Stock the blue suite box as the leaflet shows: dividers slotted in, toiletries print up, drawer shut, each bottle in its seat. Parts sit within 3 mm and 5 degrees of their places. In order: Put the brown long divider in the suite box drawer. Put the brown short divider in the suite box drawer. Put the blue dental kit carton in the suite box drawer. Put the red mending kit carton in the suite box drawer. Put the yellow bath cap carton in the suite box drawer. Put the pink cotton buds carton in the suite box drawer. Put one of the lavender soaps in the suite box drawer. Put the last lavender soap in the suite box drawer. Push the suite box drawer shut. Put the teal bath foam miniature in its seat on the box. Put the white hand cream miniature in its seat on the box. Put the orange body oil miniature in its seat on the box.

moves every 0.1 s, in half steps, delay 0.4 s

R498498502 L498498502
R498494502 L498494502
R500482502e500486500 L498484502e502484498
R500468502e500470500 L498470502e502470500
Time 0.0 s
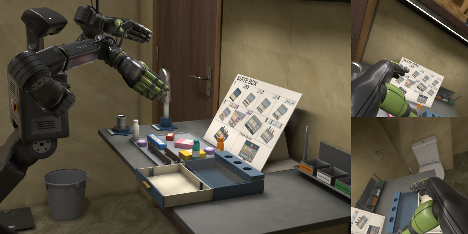C515 R490576626582552524521513403096t515488623i521606624m504606625r487607622l472604602e402560580 L465546709566538435429503429096t515512623i521394624m504394625r487393622l472396602e411561791

R498456502e500460500 L500456502e500458498
R498448502e500458500 L501448504e499454496
R500448502e500456500 L498448502e499454496
R499456504e500458500 L498456502e502458498
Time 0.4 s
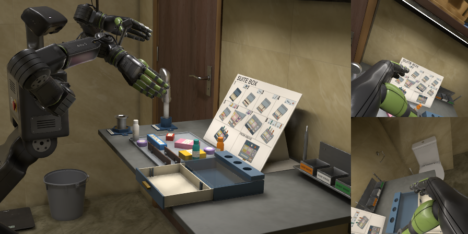C515 R490573626582552525521513403096t515488623i521606624m504606625r487607622l472604602e402559580 L465543709566538435429503429096t515512623i521394624m504394625r487393622l472396602e410560791

R499460504e500460500 L498462502e502460500
R498458502e500460500 L498460502e500460500
R498458502e500462498 L498458502e500460500
R498458502e500462498 L498458502e502460500
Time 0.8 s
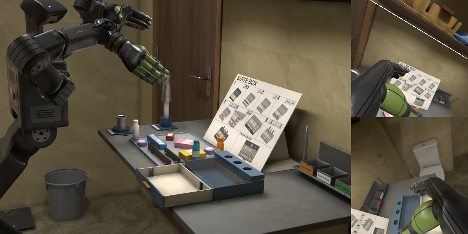C515 R490563626582552524521513403096t515488623i521606624m504606625r487607622l472604602e402549580 L465533709566539435429503430096t515512623i521394624m504394625r487393622l472396602e410550790

R498458502e500460500 L498458502e502460500
R498458502e500460500 L498458502e500458500
R498466502e500464498 L498466502e500462502
R498478502e502474498 L498480502e502474502
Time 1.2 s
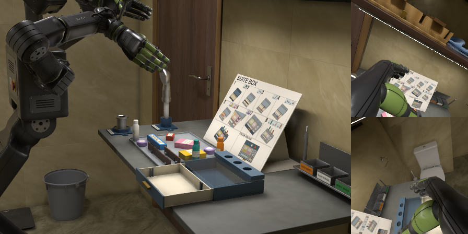C515 R490554626582552525521513403096t515488623i521606624m504606625r487607622l472604602e402540580 L465524709566538435429503430096t515512623i521394624m504394625r487393622l472396602e410541790

hold
hold
hold
hold
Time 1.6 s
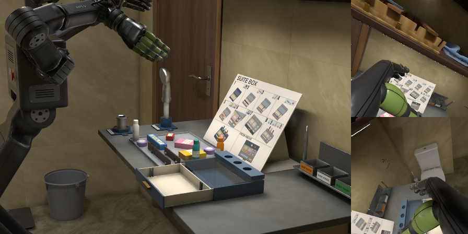C515 R490546626582552525521513403096t515488623i521606624m504606625r487607622l472604602e402531580 L465516709566538435429502429096t515512623i521394624m504394625r487393622l472396602e410532791

hold
hold
Ri501500500r500494501l500499500
Ri502500500m501500500r500467498l502482507
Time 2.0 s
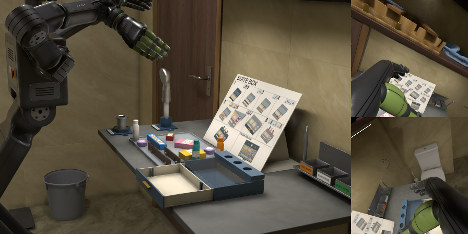C515 R490546626582552525521513403096t515488623i521606624m504606625r487607622l472604602e402530580 L465516709566539435429502429096t515512623i521394624m504394625r487393622l472396602e411531791

Rm502500500r502438474l505451500
Rm502500500r502445453l507438474
Ri501500500r503469452l505456455
Rl503484459
Rr500499491l500499480
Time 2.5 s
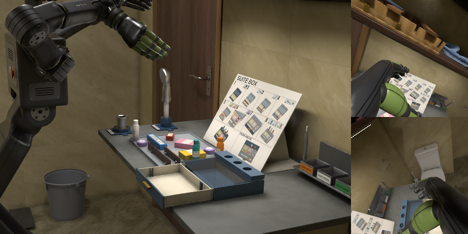C515 R490546626582552525521513403096t515488623i522605624m504606625r487585622l473594607e402530580 L465516709566538435429502429096t515512623i521394624m504394625r487393622l472396602e410531791

Rr500500498
R498496502500496500500t500510501i500486501m500489500r500501496l500501497
R497490503498490500500t500512501i500485501m500488500
R495492503498480502500t500513501i500487500m500488500
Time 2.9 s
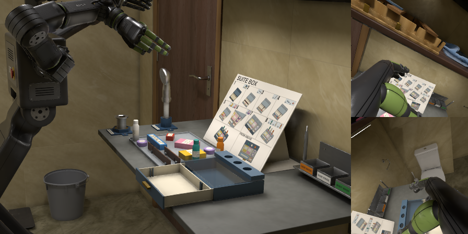C515 R490546626582552524521513403096t515488623i524605624m506606625r490539571l478538564e402530580 L465516709566538435429503429096t515512623i521394624m504394625r487393622l472396602e410531791

R493506506497466505500t500512500i500489500m500488500l501500500
R489522507495456507500t500513500i500488500m500488500
R483532508495448505500t500512500i500488500m500488500
R479540509495446505500t500511500i500488500m500488500
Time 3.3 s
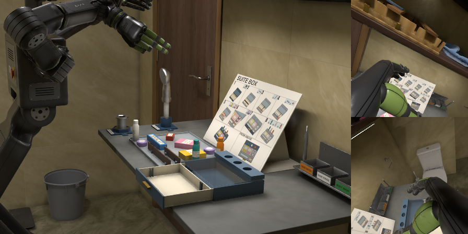C515 R490545626580553528526512404081t515498624i524592626m506596625r490540567l478539559e401531579 L465516709566538435429502430096t515512623i521394624m504394625r487393622l472396602e410531791

R478544509493446504500t500510500i500488500m500488500
R480544511493448504500t500510500i500488500m500488500
R482544512492450502500t500509500i500494500m500488500
R485546514492450502500t500510500i500495500m500495500
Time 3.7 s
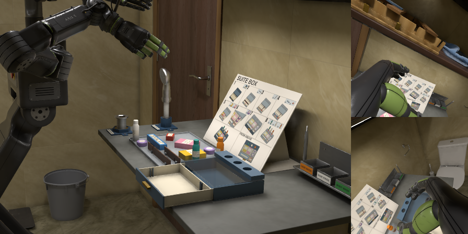C515 R487551628563557552557511419053t515512624i524578625m506582625r490540567l479539559e394546574 L465516709566539435429503430096t515512623i521394624m504394625r487393622l472396602e411531791

R487546513492450502500t500503500i500497500m500495500
R487548515492448500500t500504500
R488548519490444500500t500502499i500498499m500498499
R488548521490444500500t501509498i499495499m500495498r500500498l500500499
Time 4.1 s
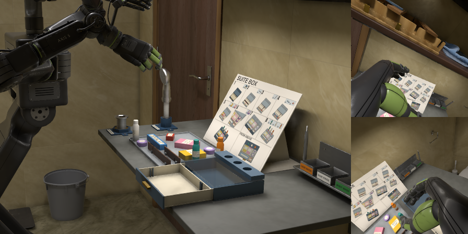C515 R482562631537562569584509446027t515524625i524566626m506566626r490540567l479539559e385560573 L465516709566538435429503430096t515512623i521394624m504394625r487393622l472396602e410531791

R489548523489444498500t500502500i500499500m500499500r500500499l500499500e540528495
R491546525489442496500t500506498i500497499m500497499r500500498l500500499e550526495
R493544524489442496500t499498501i501503501m500502501r500500501l500500501
R494544526490444494500
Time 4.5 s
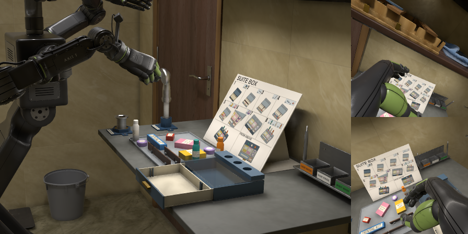C515 R479573635507566575598508484019t515529624i524562625m506563625r490540567l479539559e387569573 L465516709566539435429503429096t515512623i521394624m504394625r487393622l472396602e410531791

R494544526490444494500i500503501r500500501
R496542526490444494500
R496540528492444492500
R496540528493444489500
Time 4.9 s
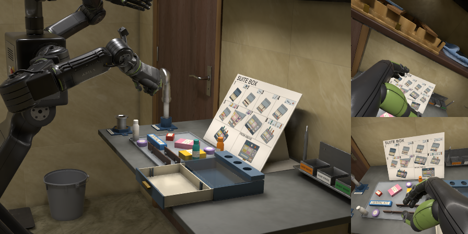C515 R476584639477572566596506527014t515533623i524561625m506562625r490540566l478539559e397574572 L465516709566539435429503429096t515512623i521394624m504394625r487393622l472396602e410531791

R498538527493442489500
R498536527493444489500
R498536527495444489500
R497528523498454490500
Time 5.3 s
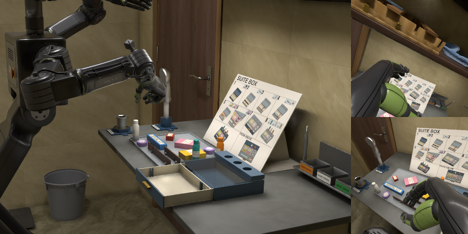C515 R475594644456577547576504564017t515531624i524563626m506563625r490540566l478539560e411573572 L465516709566539435429503429096t515512623i521394624m504394625r487393622l472396602e410531791

R496512511499478494500
R497500503
hold
hold
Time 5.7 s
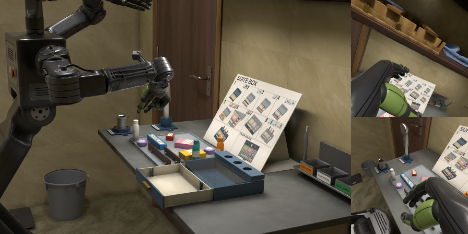C515 R474603649448582522543503590017t515531624i524563626m506563625r490540566l478539560e427569575 L466516709566539435429502429096t515512623i521394624m504394625r487393622l472396602e410531791

R498498500
R498500502500498500500
R499512513499478496500
R499526521498456490500
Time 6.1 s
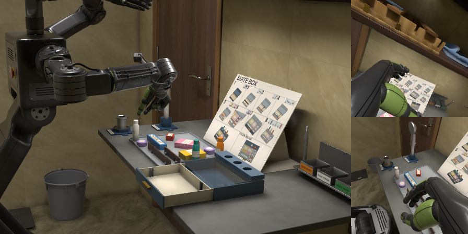C515 R474604650448583519538502592017t515531624i524563626m506563625r490540566l478539560e430568576 L465516709566538435429503429096t515512623i521394624m504394625r487393622l472396602e410531791

R500532527499446488500
R500532527501444487500
R498532525503444487500
R498530525503444487500
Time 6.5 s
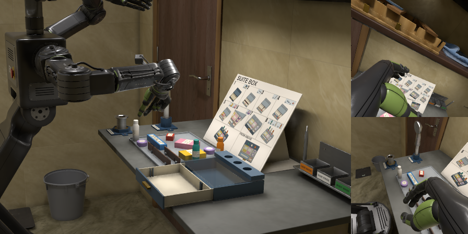C515 R474606651448584513527502596017t515531624i524563626m506563625r490540566l478539560e433568577 L465516709566539435429503429096t515512623i521394624m504394625r487393622l472396602e410531791

R500528525505444487500e557490544 Le502500498
R501528522508444488500e554488547
R503526522508444488500
R503526522510444490500
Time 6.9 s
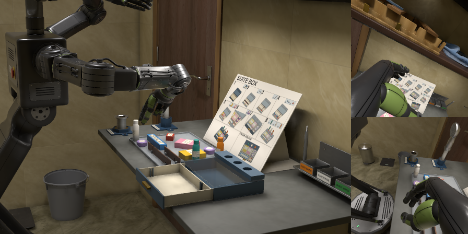C515 R475614656455589493485500599017t515531624i524563626m506563625r490540566l478539560e447566585 L466516709566539435429502429096t515512623i521394624m504394625r487393622l472396602e410531791

R504526519510444491500
R504526519512444491500
R506524519512444491500
R506522517513446493500
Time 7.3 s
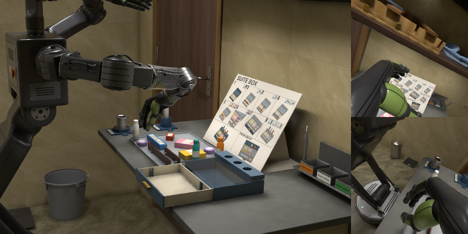C515 R477621660469593481444499583017t515531624i524563626m506563625r490540566l478539560e459564595 L465516709566539435429502429096t515512623i521394624m504394625r487393622l472396602e410531791

R508522517513446495500e527502547
R510522516516444496500
R512520516516444498500
R512520516516444498500
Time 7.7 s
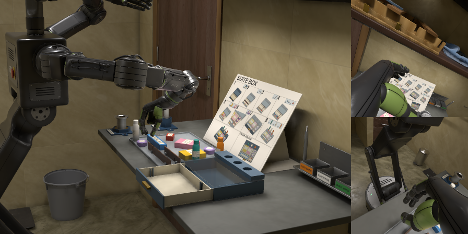C515 R479627664484597479415497552017t515531624i524563626m506563625r490540566l478539560e468565605 L466516709566539435429502429096t515512623i521394624m504394625r487393622l472396602e411531791

R515520513515446501500
R515520513515446503500e518504541
R515516511513450503500
R514514509511458504500
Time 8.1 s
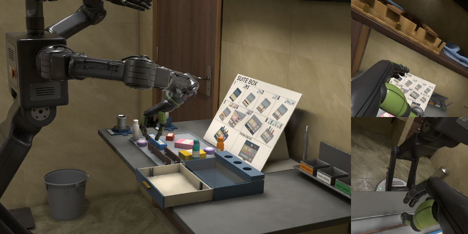C515 R482633668493599486401495511017t515531624i524563626m506563625r490540566l478539560e473566615 L465516709566539435429502429096t515512623i521394624m504394625r487393622l472396602e410531791

R510518506509472502500
R505520503504484501500
R500514500502492502500
hold
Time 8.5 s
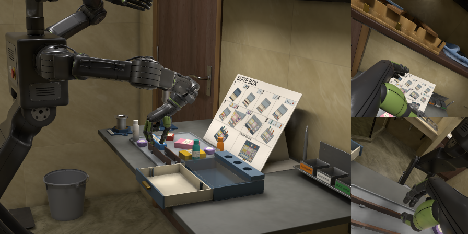C515 R486637671495600495404493472017t515531624i524563626m506563625r490540566l478539560e477568623 L466516709566539435429502429096t515512623i521394624m504394625r487393622l472396602e410531791

hold
hold
hold
hold
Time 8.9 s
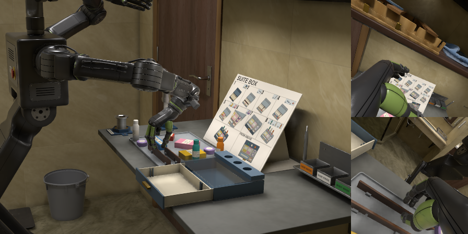C515 R488641671493600498408493461017t515531624i524563626m506563625r490540566l478539560e478570626 L466516709566539435429502429096t515512623i521394624m504394625r487393622l472396602e410531790

R497496503
R497494503
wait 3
R495508497498500498500
R495518495
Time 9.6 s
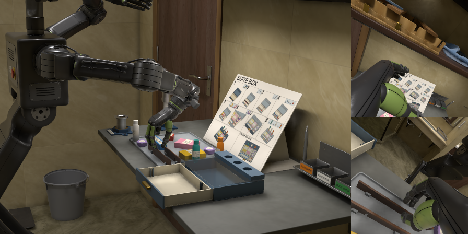C515 R488640672493600498408493461017t515531624i524563626m506563625r490540566l478539560e478570626 L466516709566539435429502429096t515512623i521394624m504394625r487393622l472396602e410531791

R495522495
R495522497500502498500
R496518501
R498510500
R498504500
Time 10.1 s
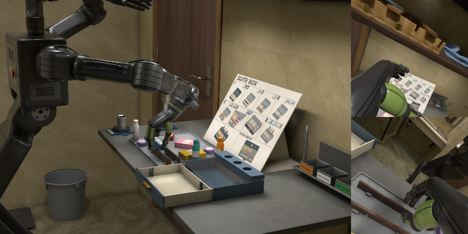C515 R487643671494600497408493461017t515531624i524563626m506563625r490540566l478539560e478571626 L465516709566538435429502429096t515512623i521394624m504394625r487393622l472396602e410531791

hold
hold
hold
R498498502t500506500i500494500m500495500
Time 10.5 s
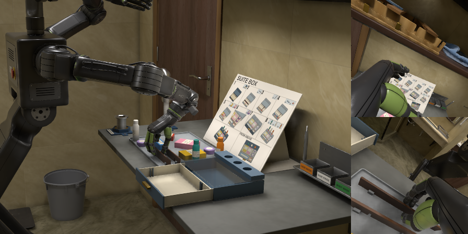C515 R487647670495600496408494462017t515531624i524563626m506563625r490540566l478539560e478573626 L466516709566539435429502429096t515512623i521394624m504394625r487393622l472396602e411531791

hold
Ri500494500m500495500
Rt500505500i500494500m500495500
Rt500504500i500494500m500495500
Rt500504500i500494499m500495500
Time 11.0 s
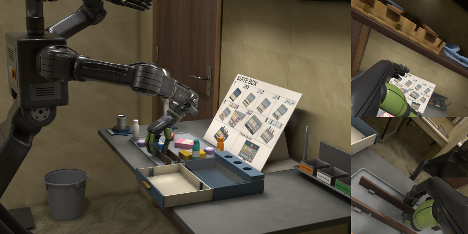C515 R487647671495600497408494462015t515532624i524562626m506562625r490540566l478539560e478573627 L465516709566539435429502429096t515512623i521394624m504394625r487393622l472396602e411531791

Rt500502500i500497499m500499500
R498496500t501509497i499495498m500498498r500500499l501500499
R498486500t502515494i498492497m500495497r500500497l501500497
R498472498500502500500t502519492i497490496m500493496
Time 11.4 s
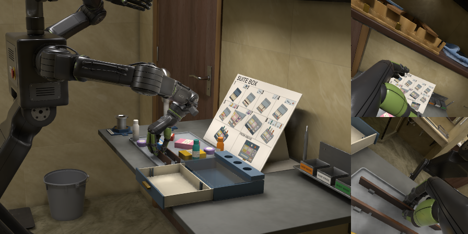C515 R487647671495600497408494462002t515538625i524555626m506555626r490540566l478539560e478573627 L465516709566539435429502429096t515512623i521394624m504394625r487393622l472396602e411531791

R498458492500510500500t502517493r500500497l501500497
R498450482500522500500i497489496m499492496r500500497l501501497e491476469
R499454469500538500500e483474453
R501462459500550500500r500500497l500500498
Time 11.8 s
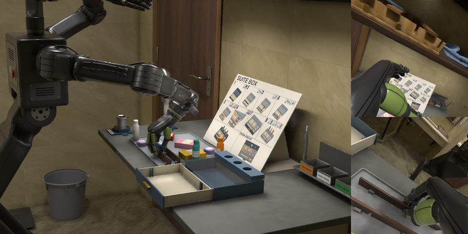C515 R487646671495600497408494462000t515539624i525554626m506554625r490540565l479539559e478573626 L466516709566539435429502429096t515512623i521394624m504394625r487393622l472396602e411531791

R502468454500556500500r500500497l500500498
R502472454500556500500
R502478454500556500500r500501497l500501498
R502480454500558500500
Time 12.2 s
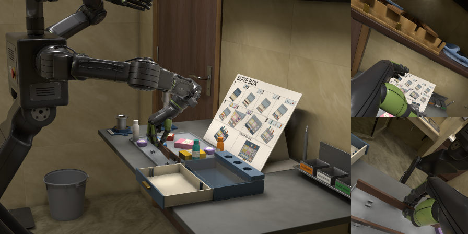C515 R488637667494600498403494478000t515540624i525553626m506554625r490540561l479540555e476568619 L465516709566538435429502430096t515512623i521394624m504394625r487393622l472396602e410531790

R500482455500558500500
R500484455500556500500
R502486454500556500500r500501499l500501499
R502488454500556500500
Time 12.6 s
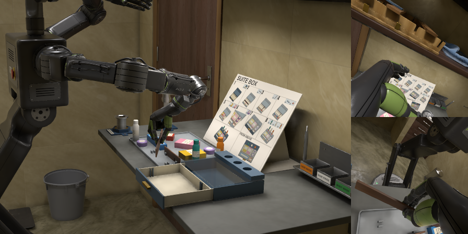C515 R489631656494600501402494521000t515540624i525552626m506554625r490540558l479540553e467567604 L465516709566539435429502430096t515512623i521394624m504394625r487393622l472396602e410531791

R502488454500556500500
R500490455500556500500t503517494r499502499
R500492455500556500500
R502492454500558498500
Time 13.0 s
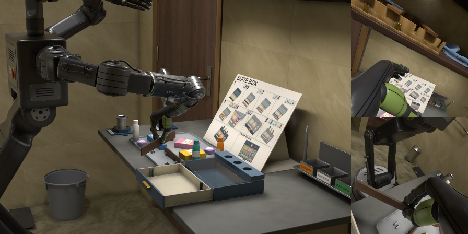C515 R489628646494600503421494561000t515540624i525552626m506554625r490541557l478541552e455567591 L465516709566538435429502430096t515512623i521394624m504394625r487393622l472396602e410531791

R502492454500558498500
R499494453500556500500
R500496455500556500500
R502496456500556498500e436506480 Le503500497
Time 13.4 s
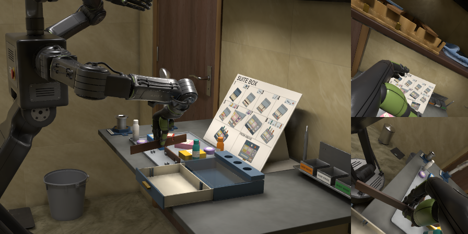C515 R490627636496600505454493588000t515539624i525552626m506554625r490543556l478542551e442567581 L465516709566539435429502430096t515512623i521394624m504394625r487393622l472396602e410531791

R502496454500556498500e437508484
R502498454500556500500e440506487
R500502455500556500500e440498489
R502502454500558500500
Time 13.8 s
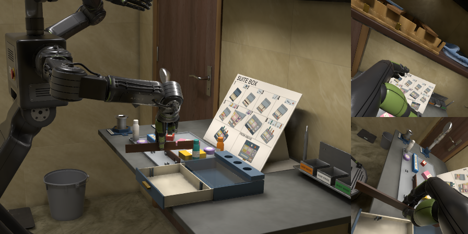C515 R491626625499600506496494600000t515540624i525552626m506554625r489543556l478542551e427567575 L465516709566538435429502430096t515512623i521394624m504394625r487393622l472396602e410531791

R500504457500558500500
R500506457500556498500
R502510454500556498500
R502514456500556500500
